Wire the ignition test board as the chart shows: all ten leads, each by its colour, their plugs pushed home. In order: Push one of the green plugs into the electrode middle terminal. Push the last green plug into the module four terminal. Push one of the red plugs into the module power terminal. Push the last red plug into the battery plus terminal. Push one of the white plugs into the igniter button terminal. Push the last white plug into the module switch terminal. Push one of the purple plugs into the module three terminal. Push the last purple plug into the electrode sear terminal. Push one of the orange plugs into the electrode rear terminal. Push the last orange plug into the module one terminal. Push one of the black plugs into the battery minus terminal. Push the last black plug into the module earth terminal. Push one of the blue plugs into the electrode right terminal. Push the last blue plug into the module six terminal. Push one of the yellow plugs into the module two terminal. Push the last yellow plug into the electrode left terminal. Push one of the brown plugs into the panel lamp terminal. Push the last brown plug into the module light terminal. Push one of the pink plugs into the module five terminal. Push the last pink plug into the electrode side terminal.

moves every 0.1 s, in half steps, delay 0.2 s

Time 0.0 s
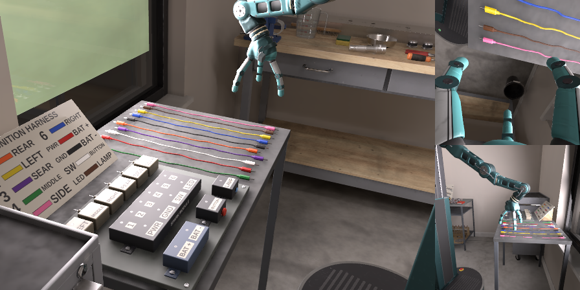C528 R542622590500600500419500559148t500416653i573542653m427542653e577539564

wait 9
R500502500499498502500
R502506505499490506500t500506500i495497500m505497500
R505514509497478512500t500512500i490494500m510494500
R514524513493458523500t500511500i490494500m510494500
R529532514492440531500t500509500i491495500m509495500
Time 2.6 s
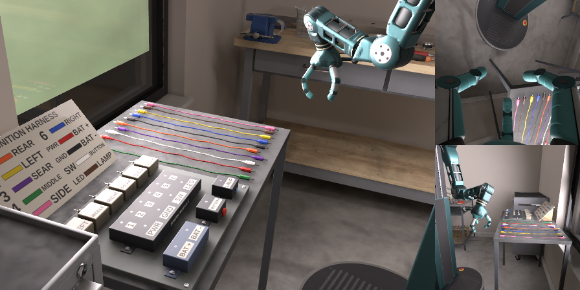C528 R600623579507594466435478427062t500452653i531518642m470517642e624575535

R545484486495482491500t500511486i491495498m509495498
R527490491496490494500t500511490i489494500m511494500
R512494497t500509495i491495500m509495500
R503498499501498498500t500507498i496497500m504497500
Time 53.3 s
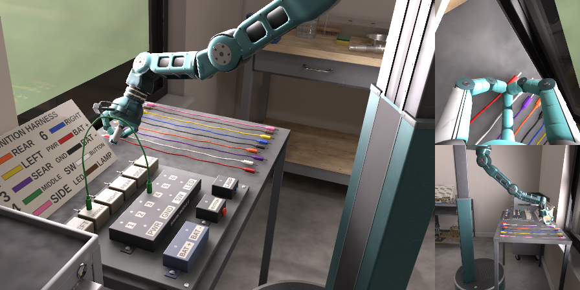C528 R433647538454586524501474596001t500490636i506503633m491505636e515574510

R500460500
R500474500
R500488500
hold
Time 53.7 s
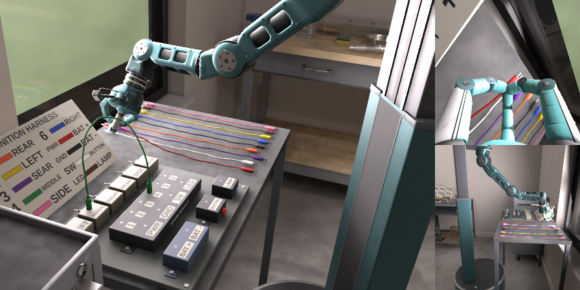C528 R433639538454586524501474596001t500490636i505503633m491505636e517577509

hold
Ri500500502
Ri496498500
Ri496498500
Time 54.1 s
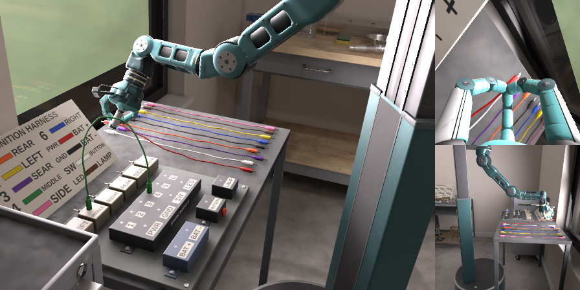C528 R433638538454586524501474596001t500490636i505503633m491505636e517577509

Ri496498500
Ri496498500
Ri496498500
hold
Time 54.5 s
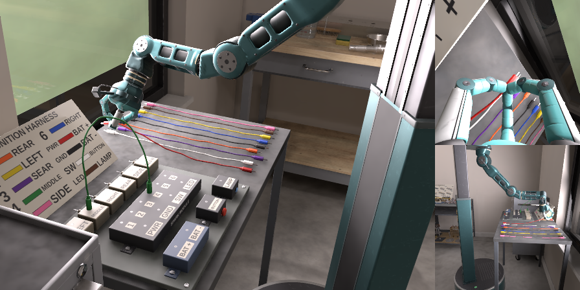C528 R433638538454586524501474596001t500490637i505503635m491505636e517577509

hold
hold
hold
hold
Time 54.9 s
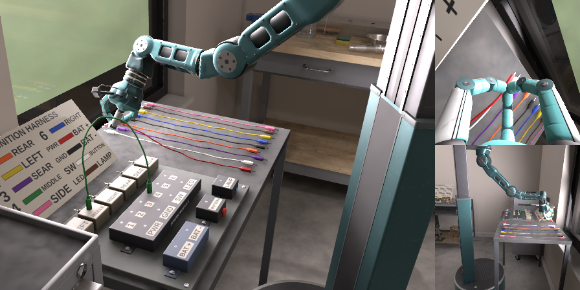C528 R433638538454586524501474596001t500490637i505503636m491505636e517577509

hold
R500482500t500502499i498499499m503499499
R500458500t500505497i494497496m507496496
R501422498498500499500t500508494i490494492m510494492
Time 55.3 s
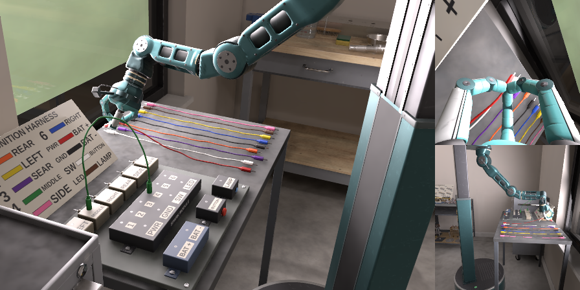C528 R433637538454586524501474596001t500490637i505503636m491505637e517577509

R503392493t500509494m511493491
R506372483495500497500t500510493i489494491m512493490
R510372469493500497500t500511492i488493490m514492489
R515388454491504500500t500512491i486492488m515491487
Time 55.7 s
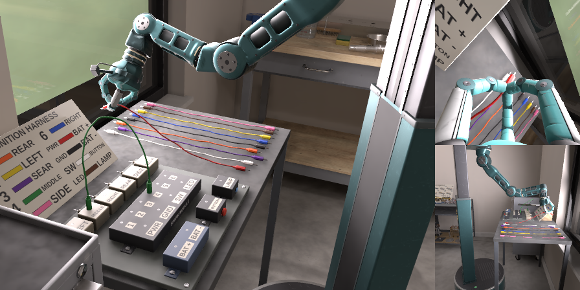C528 R434613535455587521501476597001t500490637i504503635m491505637e516576509

R521408437489510508500t500513490i486492487m516491486
R529428416481514511500
R536442397474514512500
R540460384467512504500
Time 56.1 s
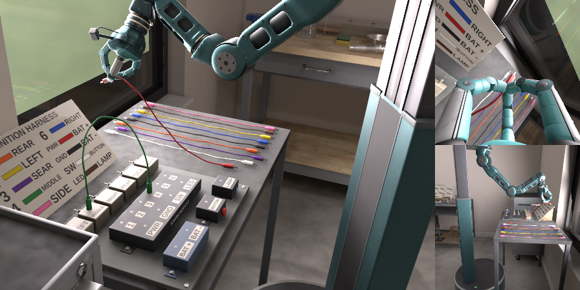C528 R438597524452586518507484598000t500490637i504502636m491505637e517579506

R542474376464508496500
R543490374463504484500
R542502371464500478500
R542512371466494473500
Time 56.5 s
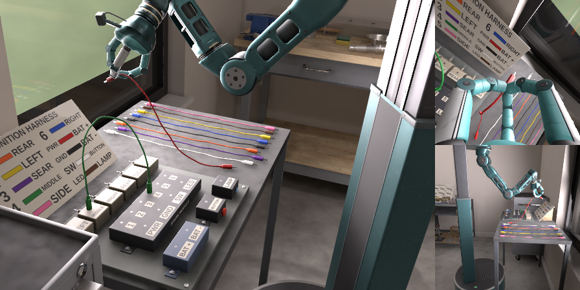C528 R447590499455589500514507599000t500490637i504502636m491505637e521584499

R541518373471490468500
R540524375475486464500
R538532374481484462500
R538540376487480458500
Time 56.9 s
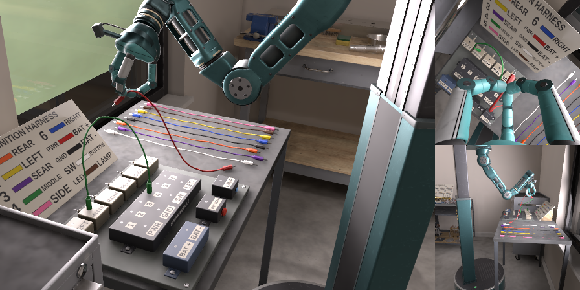C528 R457594472476595479512524596000t500490637i504502636m491505637e522586490

R538544379492478456500
R536550384497476456500
R532556391501474456500
R525556412503476457500
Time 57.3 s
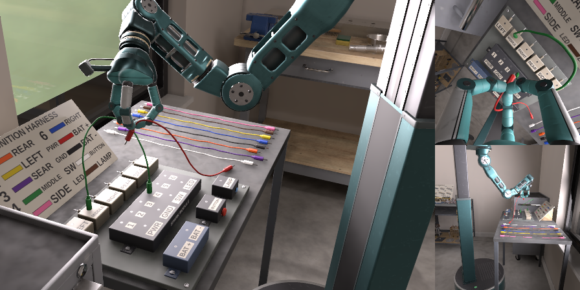C528 R466603447509596473505527596000t500490637i504502636m491505637e519585480

R516550434503480461500
R514556449504486469500
R512564457502490477500
R510568469500496487500
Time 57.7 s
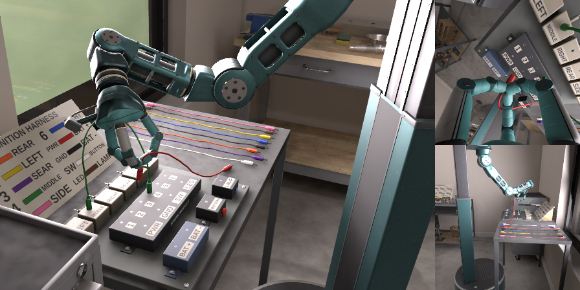C528 R471615431540590480498523597000t500490637i504502636m491505637e512579471

R505562485501500494500
R503546495501500498500
R500528500
R500514500t500511491i487493489m514492488
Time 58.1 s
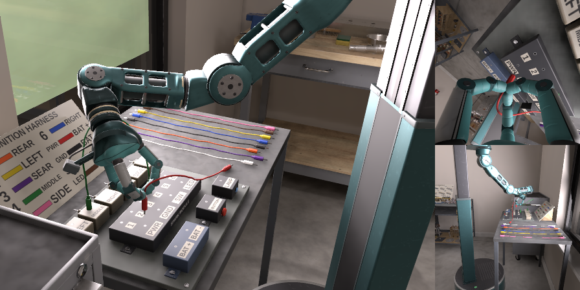C528 R473627427547587481497522597000t500490637i504502636m491505637e510576468

Rt500510493i490494492m512493490
hold
hold
hold
R497504501498500495500
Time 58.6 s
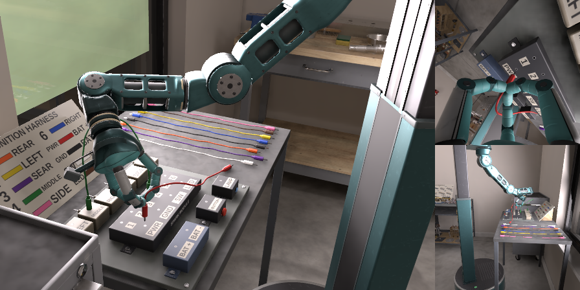C528 R473629427546587481497523597000t500490637i504502636m491505637e510576468

R496510500495500491500
R496510500
R498508499
R503506499500500500500
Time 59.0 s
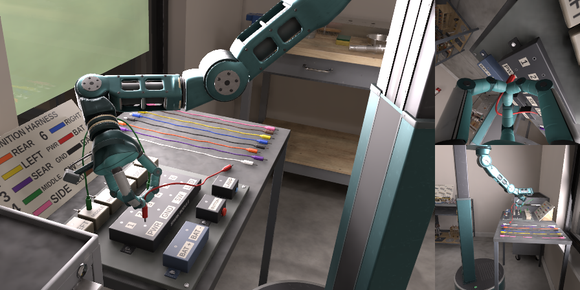C528 R472630427550584480498524597000t500490637i504502636m491505637e507573468

R504508500
R502510501
R500510500
R498510499
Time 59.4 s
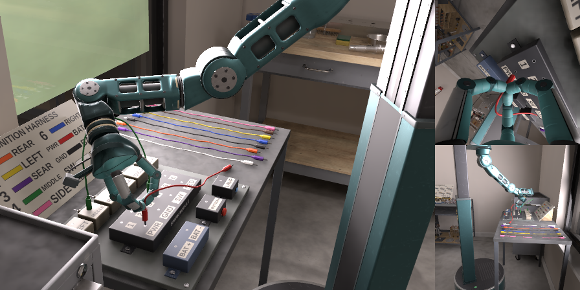C528 R473632427550584480498525597000t500490637i504502636m491505637e507573468

R500510500
R500508500t500511492i488493490m513492489
Rt500512491i487492488m515492487
Rt500513490i486492487m516491486
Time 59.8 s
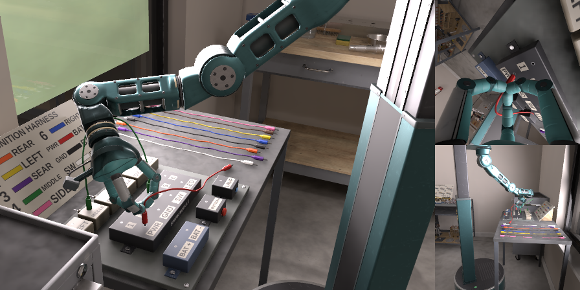C528 R473633427550584480498525597000t500490637i504503636m491505637e506572468

hold
hold
R500510500
R500518500
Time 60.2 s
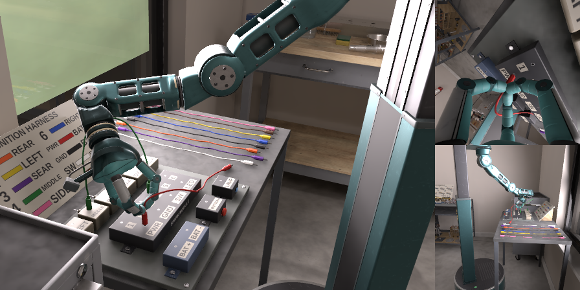C528 R473633427550584480498525597000t500490637i504503636m491505637e506572468

R500526500
R502530501
R500526500
R500530500
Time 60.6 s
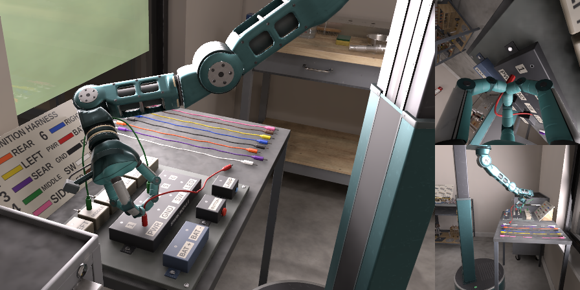C528 R473635427550584479498525597001t500490637i504502635m491505637e504569467

hold
hold
hold
R500510500t500512492i488493490m516491487
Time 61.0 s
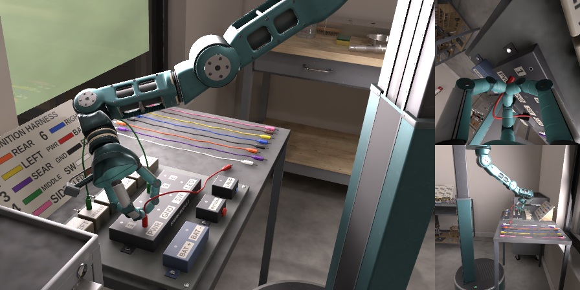C528 R472636427550584479498525597001t500489637i504502634m490506637e503568467

R499498502500500500500t500505496i496498496m509495493
R490482506t500498499i506503501m500500498
R476464513498498504500t500495500i509505502m497502499
R459442525498494513500t500495500
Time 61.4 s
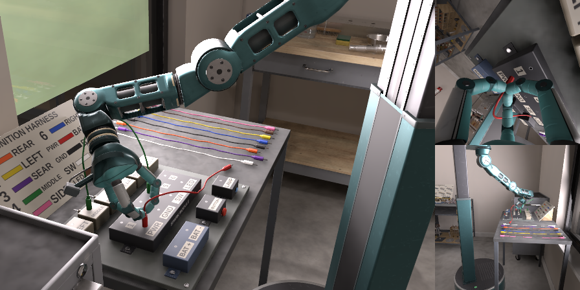C528 R472635427550584479498525597002t500489637i505503635m490506637e505570468

R452434535499486521500t500497500
R453440537497478534500
R461456535496474540500
R475472528498476541500
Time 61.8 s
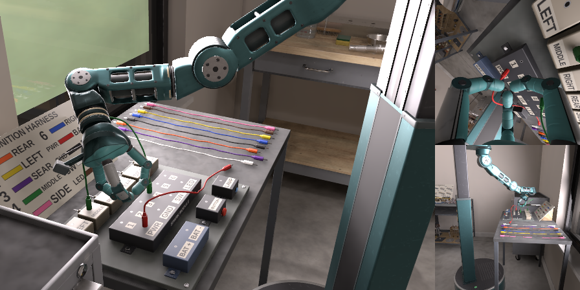C528 R463624432541589481489526596013t500484636i512507637m487507637e502568470

R485480522498482541500
R493490514496488540500
R497494512495494542500
R497496512496494545500
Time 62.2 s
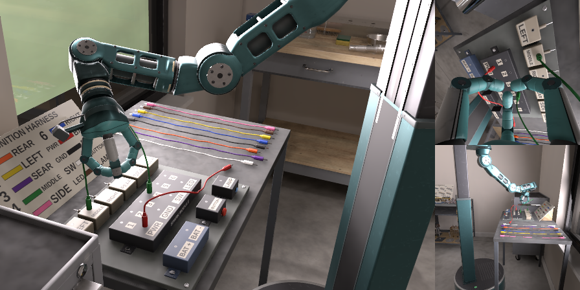C528 R458619438512598483466520592013t500485636i513507637m487508637e509576472

R493494514497488552500
R489490523501474567500
R484488532507460583500
R488488534516448587500
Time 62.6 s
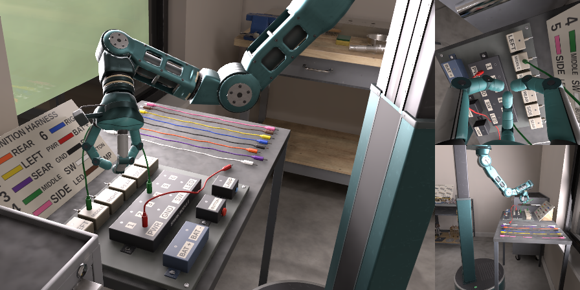C528 R455618441482596480454510588013t500485636i513507637m487508637e522587475

R494492531525438585500
R503496526533430578500
R511498523539426572500
R519500520544422566500
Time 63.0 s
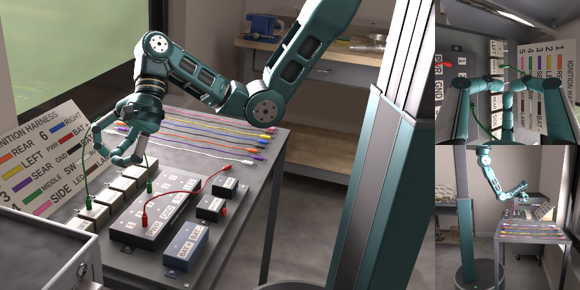C528 R452615448435570472430458557013t500485636i513507637m487508637e537595478

R524500520549420559500
R532500522553418552500
R539500521555414547500
R546502524558412541500
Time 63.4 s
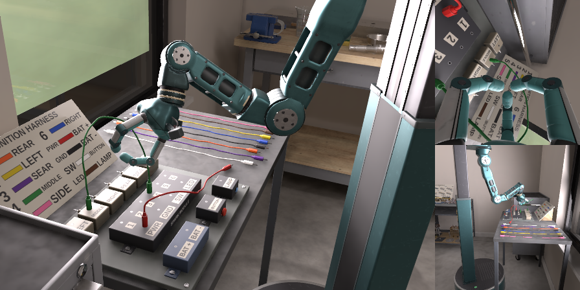C528 R456614452428553455438422506013t500485636i513507637m487508637e547599480

R551504527560412536500
R558504532562412528500
R563504535565412522500
R567506541566412514500
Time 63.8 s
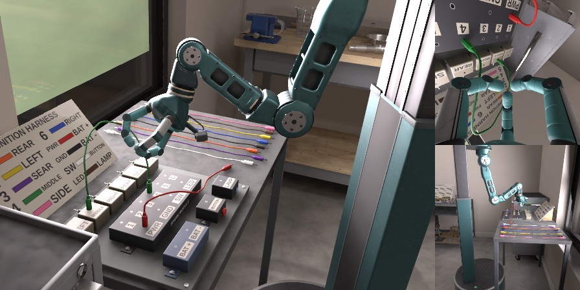C528 R468615458450560437485423438013t500485636i513507637m487508637e551600481

R570506549569412509500
R572508557570414498500
R576512563571416490500
R580516569571418477500
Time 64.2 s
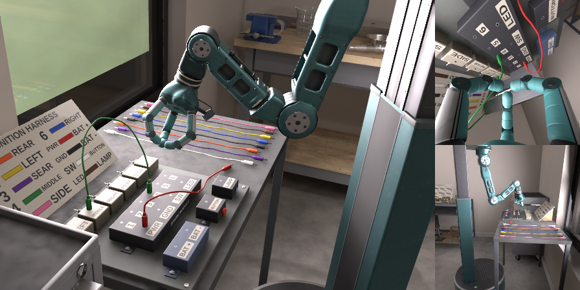C528 R481616467477582448531455416013t500485636i513507637m487508637e553600480

R579520576567420466500
R574526576560432453500
R567532572551444449500
R553538556540462459500
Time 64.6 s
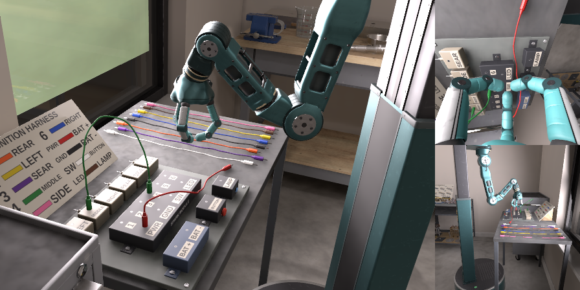C528 R498620483513599491572484432013t500485636i513507637m487508637e556601479

R536540540526474475500
R519534520514484489500
R508526506507492495500
hold
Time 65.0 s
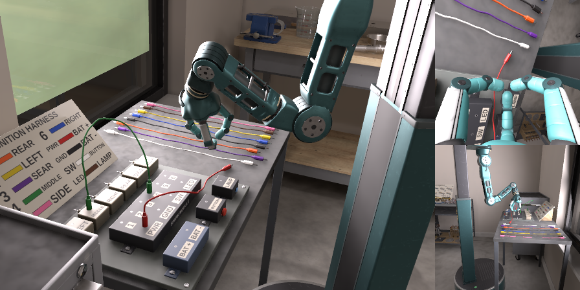C528 R508628495535591521583480447013t500485636i513507637m487508637e562601479

R498504499500498500500
hold
R500500500
R502502501
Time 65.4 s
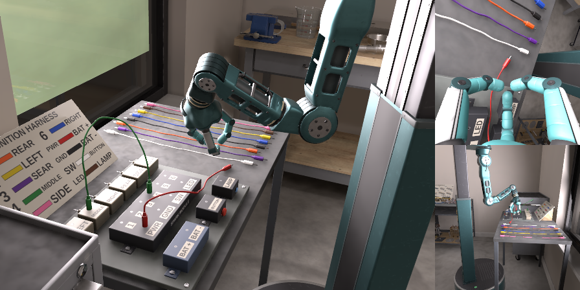C528 R508630495536590524584480449013t500485636i513507637m487508637e563601479

R505510504501500498500
R507522508500498496500
R512536512501496494500
R515546516503494493500
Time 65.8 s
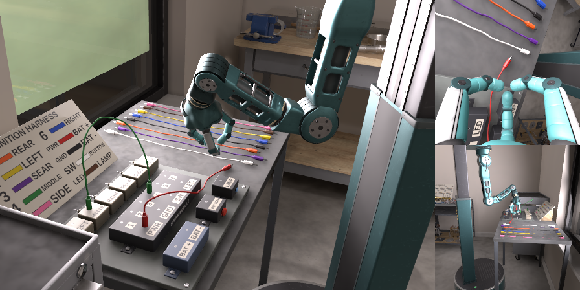C528 R509632496536590525584480449013t500485636i513507637m487508637e564602479

R515556516503492493500
R515562516502490492500
R515556514501492494500
R514542513502494496500
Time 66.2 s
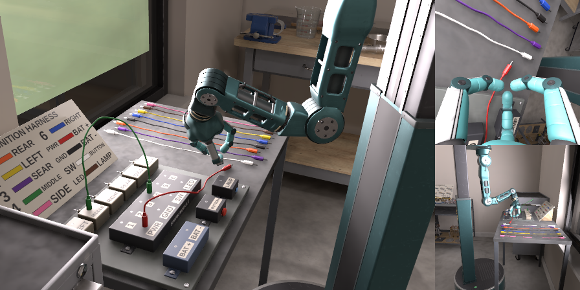C528 R512642499540587528585476453013t500485636i513507637m487508637e568602480

R512530512
R508522511
R507512508
R506506505
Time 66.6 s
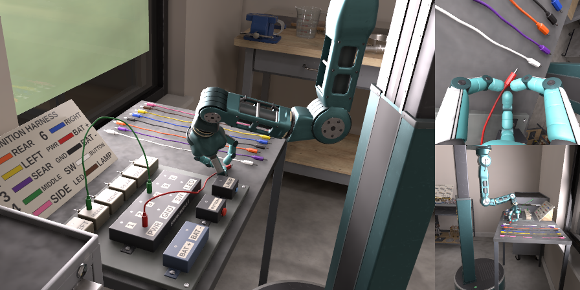C528 R514650502541586530586474456013t500485636i513507637m487508637e571602480

R505504504
hold
hold
Ri501500500
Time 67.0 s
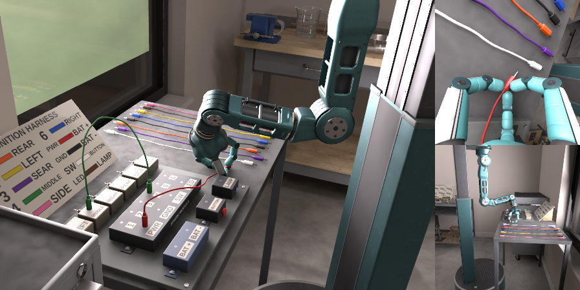C528 R515651503541586530586474456013t500485636i513507636m487508636e572602480

hold
Rt500505500m504498500
hold
Rm504498500
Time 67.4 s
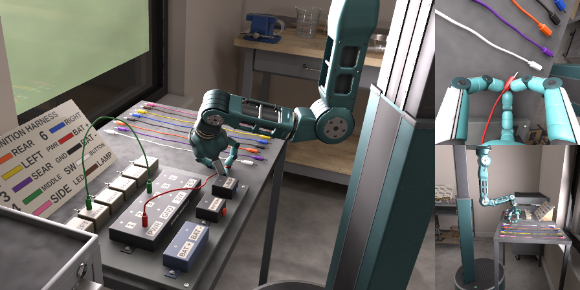C528 R515651503541586530586474456013t500486636i513508636m487507636e572602480

Rt500501499i498499499m502499499
Rt500503497i494497497m505497496
Ri495497498m503498497
Rt500503498m504498497
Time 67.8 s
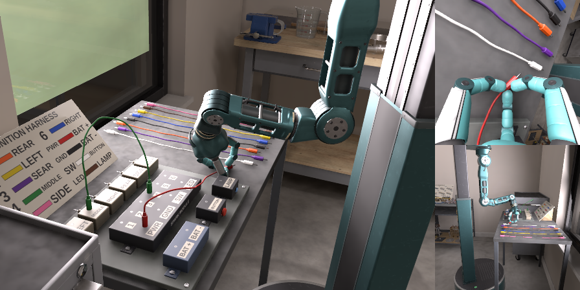C528 R515651503541586530586474456007t500488636i511506634m490506636e573602480

hold
Rt500503498m505497496
R500498500t500504498
R502490501499504502500t500504497i498499500m506496495
R502476501498508504500t500505497m507496495
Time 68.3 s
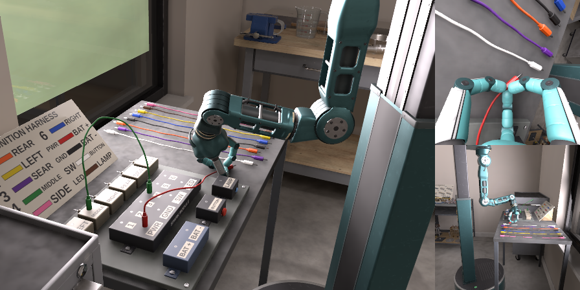C528 R515651503541586530586474456005t500489636i509505633m490506636e573602480

R500464500499510506500i497499499
R500454500498512508500t500505497i496498498m507496495
R500452500498512508500
R500460500497510505500t500505497
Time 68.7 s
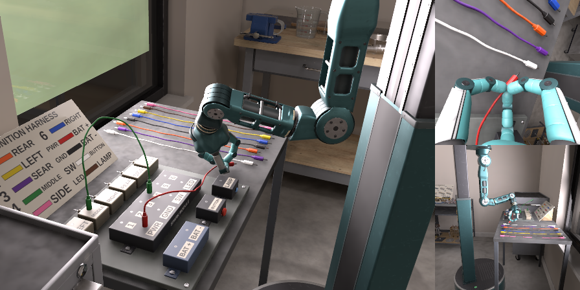C528 R515646503540588527584477451002t500490635i507504633m491505636e573602480

R499472502498508504500
hold
hold
hold
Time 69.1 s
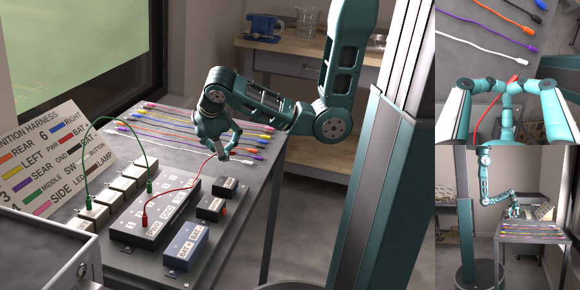C528 R515639503538590523582479446002t500490636i506504633m491505636e571602480

hold
hold
hold
Ri501501502
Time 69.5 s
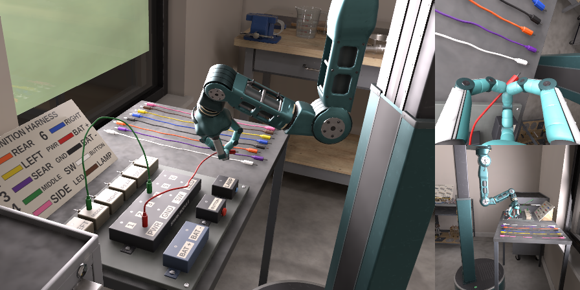C528 R515639503538590523582479446002t500490636i506504633m491505636e571602480

Ri498499501
Ri496498501
hold
hold
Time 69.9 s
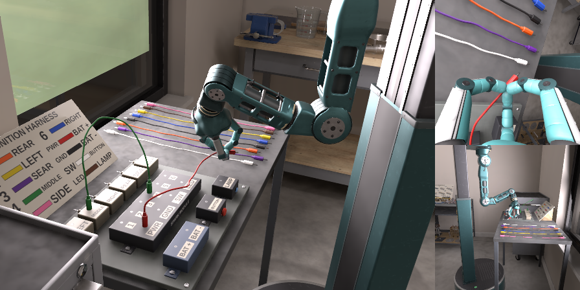C528 R515639503538590523582479446002t500490636i506503634m491505636e571602480

Rt500506496i496498500
Ri496498500m508496494
hold
hold
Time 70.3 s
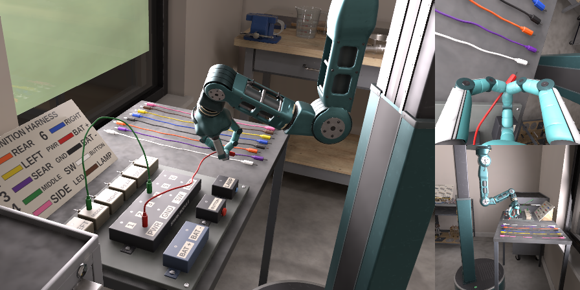C528 R515639503538590523582479446001t500490636i505503635m491505636e571602480

hold
hold
hold
R499482497499504502500t500502499i498499499m503499499
